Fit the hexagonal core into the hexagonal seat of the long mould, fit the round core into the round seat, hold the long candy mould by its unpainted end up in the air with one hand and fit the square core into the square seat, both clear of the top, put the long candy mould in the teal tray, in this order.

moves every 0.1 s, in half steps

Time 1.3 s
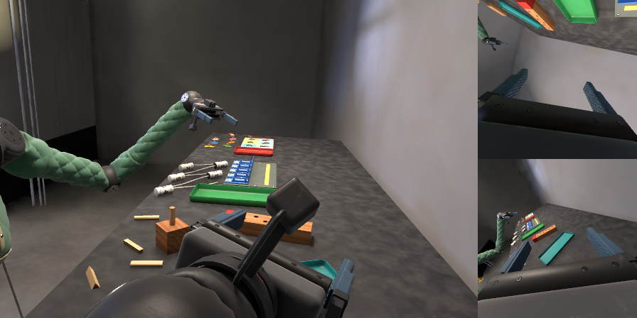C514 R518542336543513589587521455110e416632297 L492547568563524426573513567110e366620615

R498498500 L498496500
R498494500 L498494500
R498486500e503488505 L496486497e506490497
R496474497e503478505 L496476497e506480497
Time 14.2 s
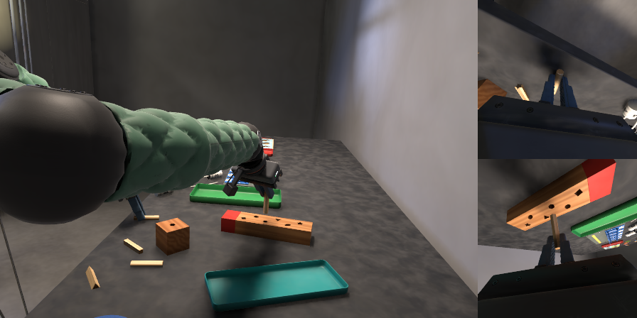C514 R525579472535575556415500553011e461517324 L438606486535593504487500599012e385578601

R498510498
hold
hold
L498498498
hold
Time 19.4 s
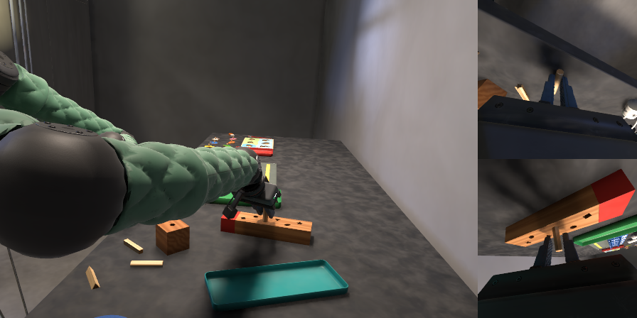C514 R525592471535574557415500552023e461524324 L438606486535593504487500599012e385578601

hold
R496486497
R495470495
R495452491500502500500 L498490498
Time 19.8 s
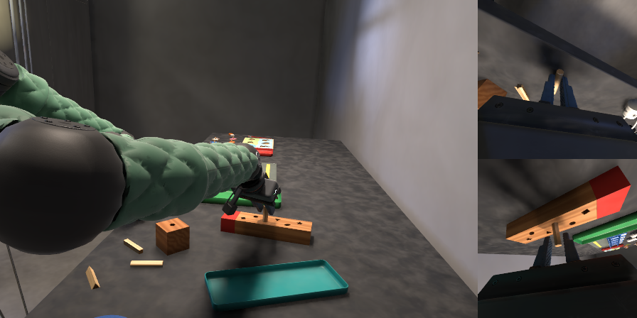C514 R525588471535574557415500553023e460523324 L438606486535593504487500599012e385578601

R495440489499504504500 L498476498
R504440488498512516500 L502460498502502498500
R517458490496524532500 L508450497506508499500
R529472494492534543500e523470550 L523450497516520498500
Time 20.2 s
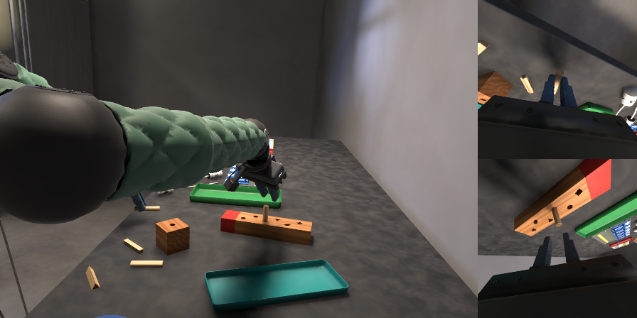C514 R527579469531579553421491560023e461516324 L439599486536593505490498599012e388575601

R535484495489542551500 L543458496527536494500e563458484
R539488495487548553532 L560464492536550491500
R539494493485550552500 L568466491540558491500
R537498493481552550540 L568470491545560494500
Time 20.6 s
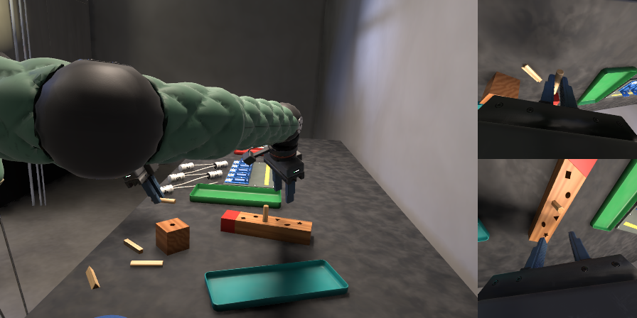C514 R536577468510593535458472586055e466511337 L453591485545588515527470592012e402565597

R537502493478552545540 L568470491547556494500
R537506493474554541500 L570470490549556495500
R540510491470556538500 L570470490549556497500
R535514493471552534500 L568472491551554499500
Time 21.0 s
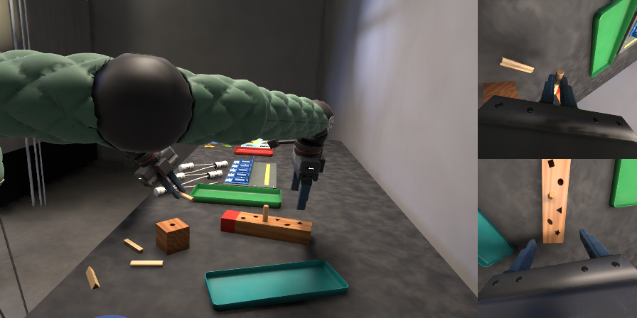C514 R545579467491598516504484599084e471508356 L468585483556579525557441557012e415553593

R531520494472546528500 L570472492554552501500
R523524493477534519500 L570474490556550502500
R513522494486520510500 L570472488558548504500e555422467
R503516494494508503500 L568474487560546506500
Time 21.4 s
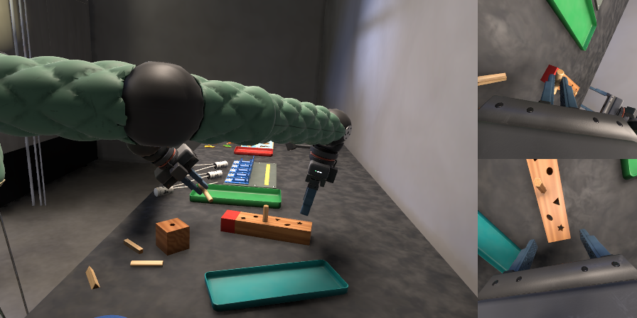C514 R549584466480598506525499597084e473510371 L482581482564569533570430512012e427537587

L566474489561544509500
L568474489563542509500
R498496500500500500500 L568476491563538511500
R498498500 L570478492565536513500
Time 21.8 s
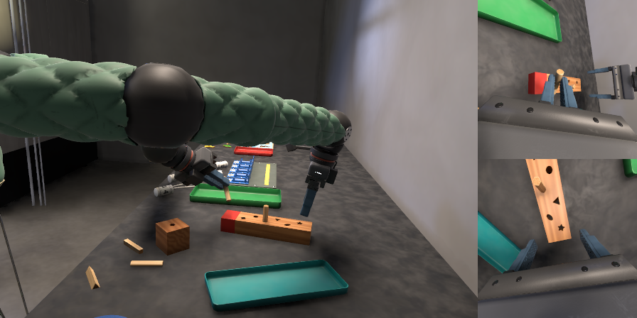C514 R550585466480598505526500596084e473511372 L499576480572555542569445454012e437520578

L570478490565534513500
L568478487567532515500
L566480489567530515500
L558490490559524514500e533434436
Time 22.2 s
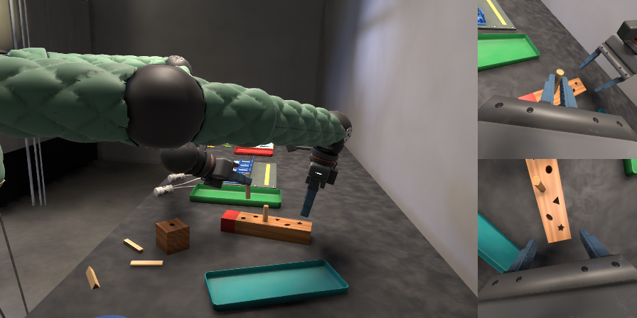C514 R550585466480598505526500596084e473511372 L512573478577543548560478423012e444504566

L544504492545518510500e529434433
L525522493527512506500e524462445
L508536497512506504500
L500540500
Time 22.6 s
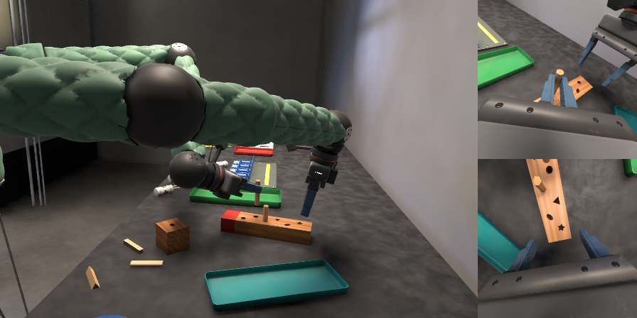C514 R550585466480598505526500596084e473510372 L519577477579535550553500415012e449494556

L498532500500500500500
L498516498
L496506497
hold
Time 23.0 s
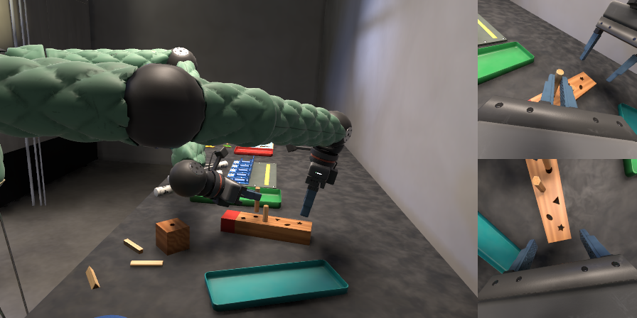C514 R550585466480598505526500596084e473511372 L519582477579535550553500415012e450497555

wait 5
L498496500
hold
hold
hold
L498502500
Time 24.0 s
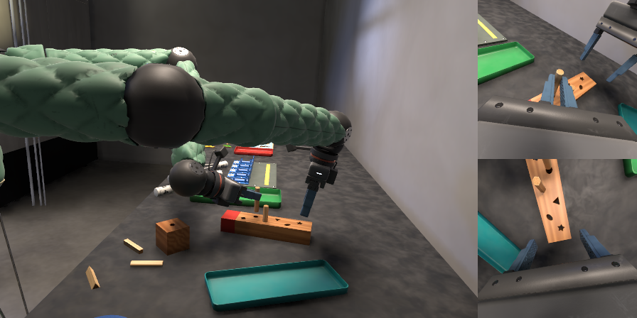C514 R550585466480598505526500596084e473511372 L519582477579535550553500415012e450497555

L496506499
L496508499
L498508498
L498506498
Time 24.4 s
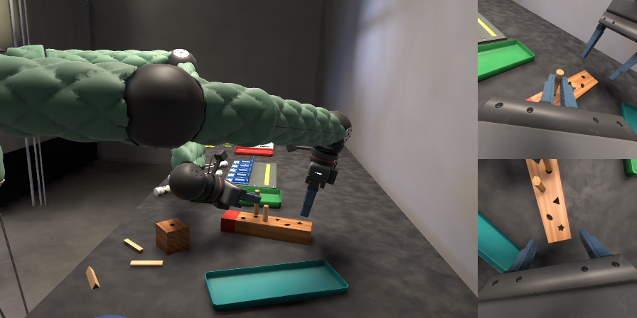C514 R550585466480598505526500596084e473511372 L519585477579535550553500415012e450499555

L498504498
hold
hold
L496496499
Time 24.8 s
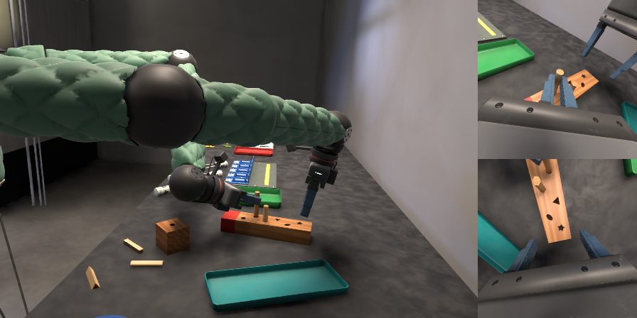C514 R550585466480598505526500596084e473511372 L519585477579535550553500415012e450499554

hold
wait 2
L498500498
hold
L498500498
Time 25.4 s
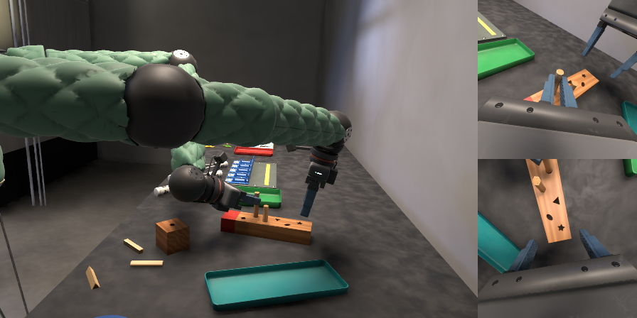C514 R550585466480598505526500596084e473511372 L519586477579535550553500415012e450500554

L498500500
hold
L496500499
hold
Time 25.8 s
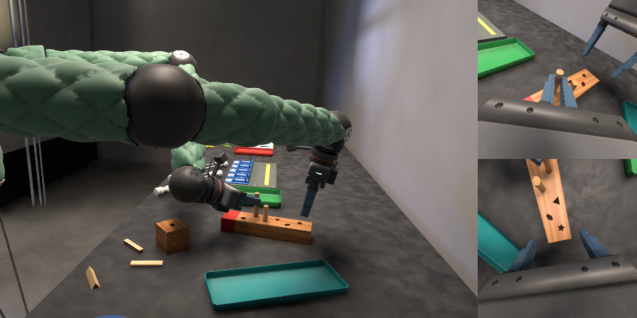C514 R550585466480598505526500596084e473511372 L519586477579535550553500415012e450500554

L498500498
L498502498
L498504500
hold
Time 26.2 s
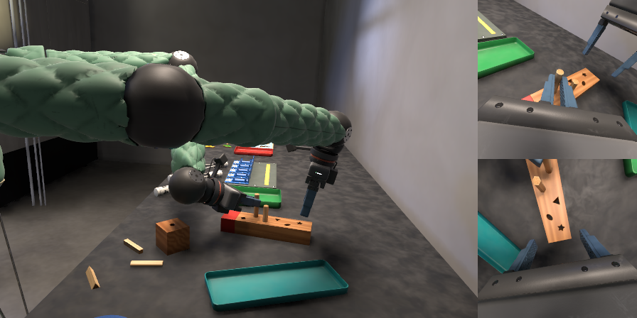C514 R550585466480598505526500596084e473511372 L519587477579535550553500415012e450500554

hold
hold
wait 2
L498504498
L498510498502500500500
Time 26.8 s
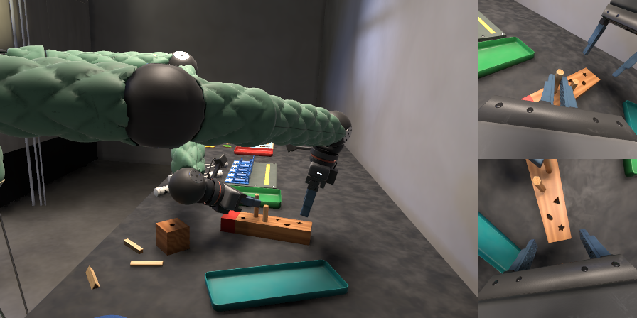C514 R550585466480598505526500596084e473511372 L519587477579535550553500415012e450501554

L498516500
L498518500
L498518500
L498514500
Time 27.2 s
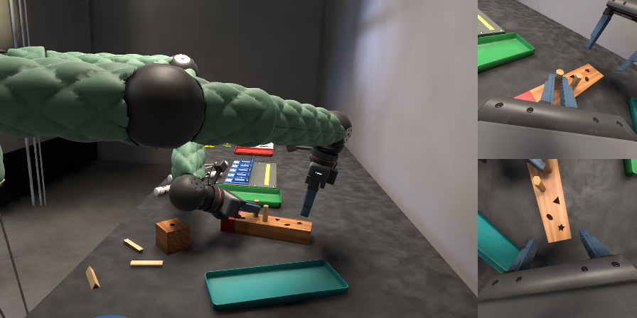C514 R550585466480598505526500596084e473511372 L519591477579535550553500415012e451503553

hold
hold
hold
L496504499500500502512
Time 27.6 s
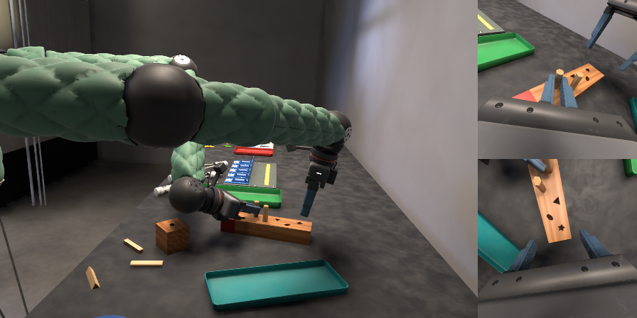C514 R549585466480598505526500596084e473511372 L519592477580534550553500415012e451504552

hold
hold
hold
R494498499 L496492497
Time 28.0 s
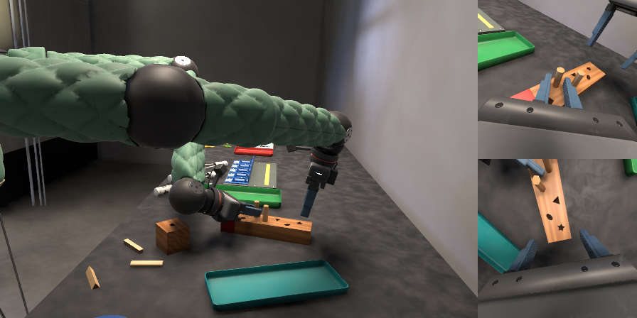C514 R550586466480598505526500596084e473511372 L519593477579535550553501415024e451504552

R488514500 L493478495
R482536501500500500494 L489464494498500500500
R479552503 L481450491494500499500
R479558503500500498481 L472446486486498498500
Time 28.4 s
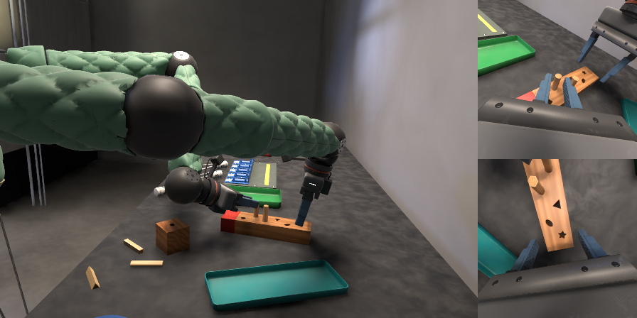C514 R546594467480598505526500596068e473514371 L516585476579536549553497415024e450500554

R482556501500502500500 L456458482468496496500
R484546496502506502500e501536520 L442476478453494491500e485512538
R482530485503514506500 L435488477441492490500e480514544
R479516475506526513500 L429494474433490491500e475532551
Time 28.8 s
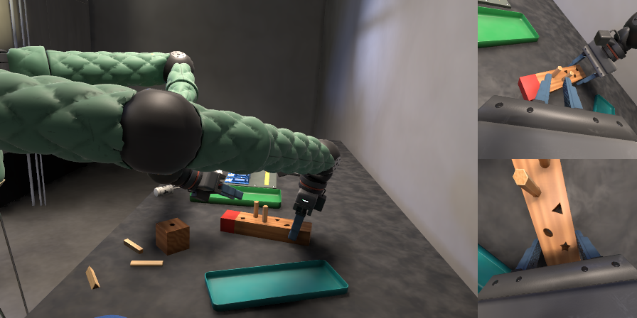C514 R543603465477597508533500594065e472519369 L504581471580548537556465425024e447500562

R475506462508534517500 L425500473430488494500e467558562
R472498458509540519500 L425502471430486496500
R470498457513542520500 L425504471431484501500
R467496461515544520500 L425502471431482503508
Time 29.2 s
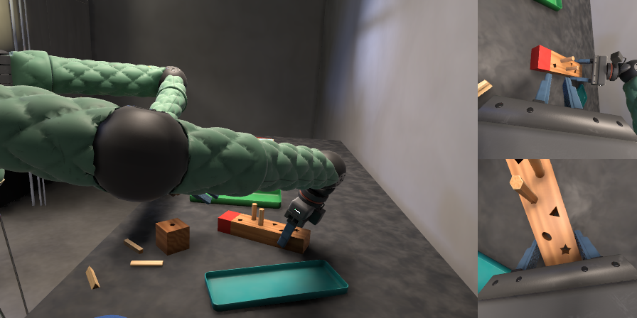C514 R538604459470593522556499583065e470523355 L490581466578559520561436454024e439513575

R463496465516544518500 L423506471431480505500
R460494468516544518500 L425506473432478509500
R459494472518544517500 L423506473432476513500e454578542
R459494476520544515500 L423508473433476515500e452574540
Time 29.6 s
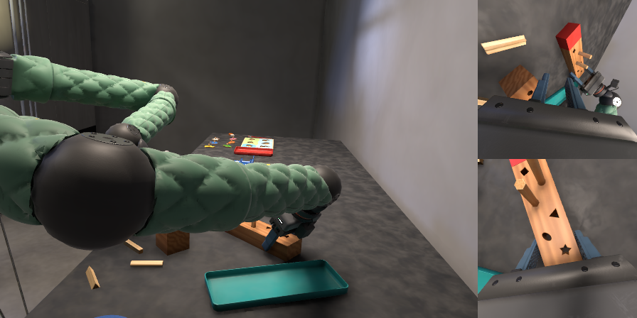C514 R529603451469584545582499558066e465528336 L472583460571570497570429506032e430529585

R456494480520544513500 L423510471437474519500e455572534
R456496482523544511500 L423512471438474524500e451574530
R456496486523542509500 L423514473440472526500e448574529
R455496490523544507500 L423516473442472528500e446574527
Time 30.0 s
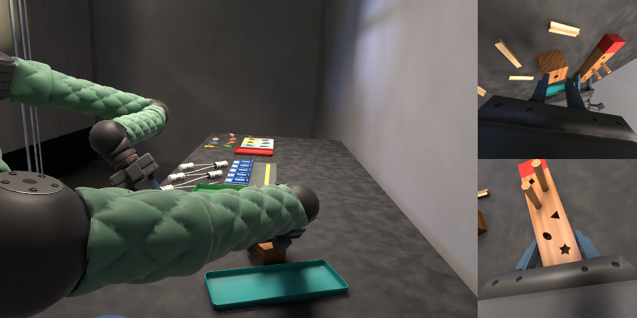C514 R521603448480573565595499530066e455533317 L456586454561576477575455548032e420545591

R454496494523542505500 L427516474443472530500e444572523
R456498496523540505500 L429520472445472533500e445570521
R466498497518530504500 L440526480455476530500
R478498499512520502500 L452532485469484522500
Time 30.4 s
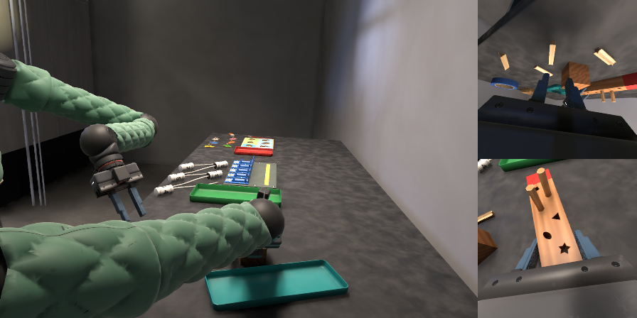C514 R513603447495564577600500506066e446537303 L444590450551577461570489570032e409559595

R488498500506512501500 L469532494482490514500
L484524498491496505500
L492512501
L496504501
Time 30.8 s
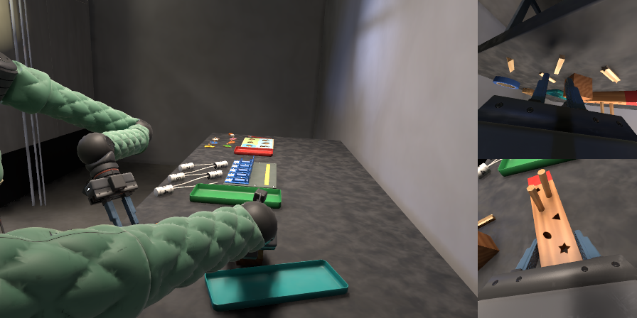C514 R512603447499562579600500501066e444538301 L440595449548576457567500574032e403565597

hold
hold
R498496500
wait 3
R498496502
R500496502
hold
hold
R498498502
hold
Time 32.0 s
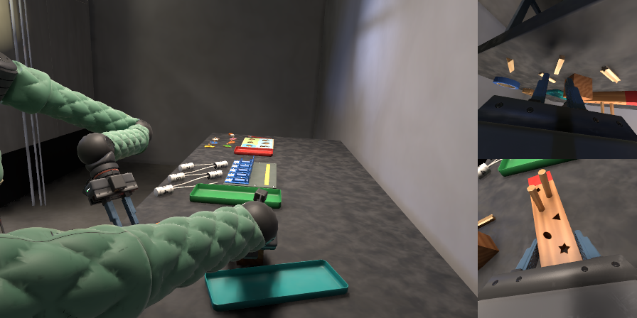C514 R512603447499562579600500501066e444538301 L440596449548576457567500574032e403565597

R498500500500498500506 L498506500
R496504497500492500500 L500518498
R496506497500488500500 L503530496
R496506497500486498500e508516517 L503536496e494510497
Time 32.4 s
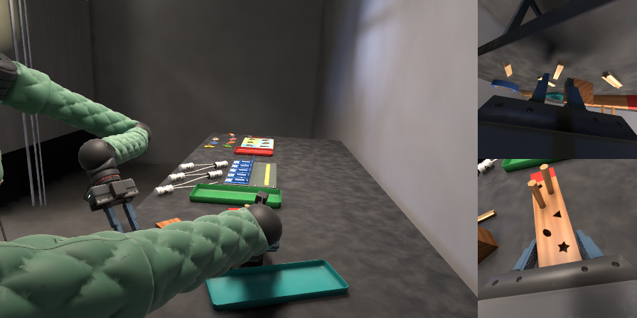C514 R512604447494561579600500508072e444540302 L440600448548576457567500574032e402567596

R496502497500490500500 L501534496e496508497
R496500499500496500500 L500524498500500500500e496506497
L500512500e496506497
R498496500 L498502500
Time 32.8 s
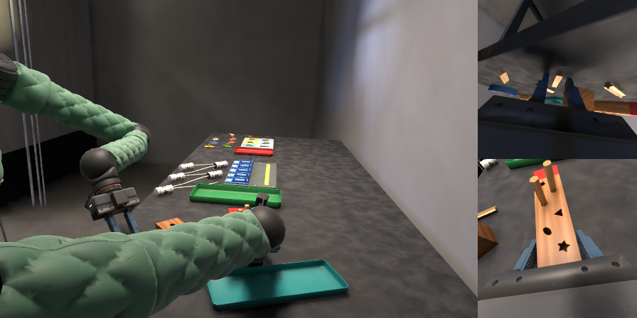C514 R512605446491561579599500511072e445540303 L441605448547577457567500574032e401569596

hold
R498496500500500500460 L498498500500500500468
R498498502500500500460
R498498502500500500460
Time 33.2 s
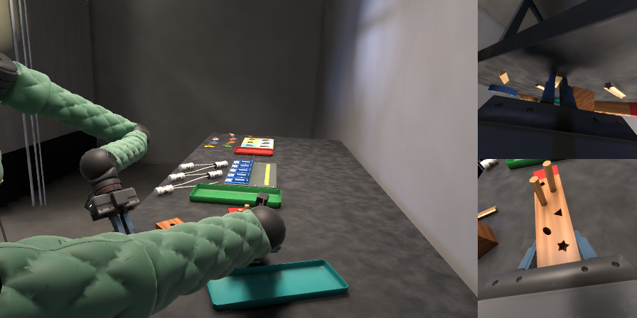C514 R512605446491561579599500511060e445540303 L441605448547577457568500574010e401570596

R498498500500500500460
R498498500500500500490
R498498500500500500490
R498498500500500500490
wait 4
R498486500 L498484500
R498476500 L500468500
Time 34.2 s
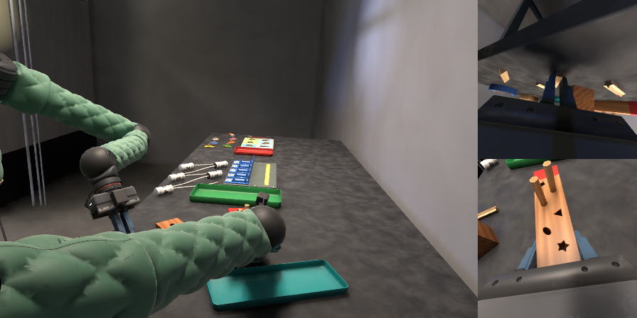C514 R512604446491562578599500511060e445540302 L441603448547577457567500574010e401569596

R498462502 L504452503505504497500
R498454502 L514444504509510493500e530456502
R498444500502502500500 L535440509518524484500e540430505
R500442500502504500500 L557444512528536474500e544416506
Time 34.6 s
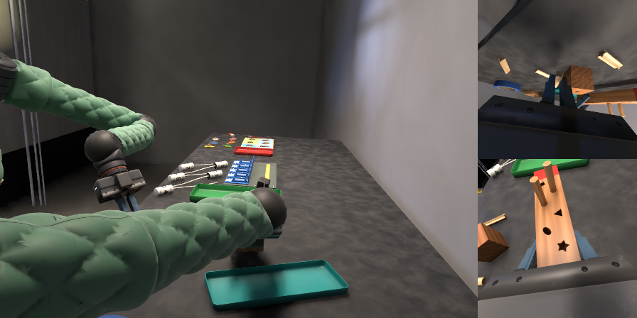C514 R512595446492562578600500510060e445535301 L446592449549577458576487564010e407560596

R502444500502510500500 L572446516535542468500e541410512
R504450499502516500500 L580444519537548465500e535404507
R505454497502522498500 L584444520541550465500e533402507
R507460495500528500500 L584446522543550466500e530402504
